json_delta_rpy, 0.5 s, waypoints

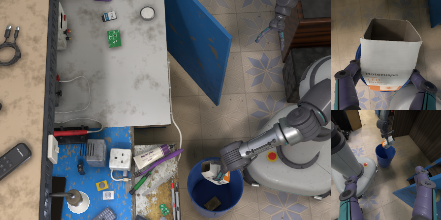R 310 -73 722, -26 74 -62, 88 45 17, 83, tips 0 -50 96, 8 49 97, -8 49 97. L 178 354 416, 26 31 -92, 56 -82 -12, 57, tips 0 35 96, 8 -33 97, -8 -33 97. Camera -49 838 2367, 27 -26 -93, -74 -67 -2

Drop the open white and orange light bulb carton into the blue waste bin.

{"left": {"position": {"x": -2.0, "y": 0.7, "z": -3.6}, "rotation": {"roll": -0.1, "pitch": 0.3, "yaw": 0.2}, "grip": 0.74, "thumb": {"thumb_x": 0.0, "thumb_y": 2.9, "thumb_z": -0.2}, "index": {"index_x": 0.0, "index_y": -2.0, "index_z": -0.1}, "middle": {"middle_x": 0.0, "middle_y": -2.6, "middle_z": 0.0}}}
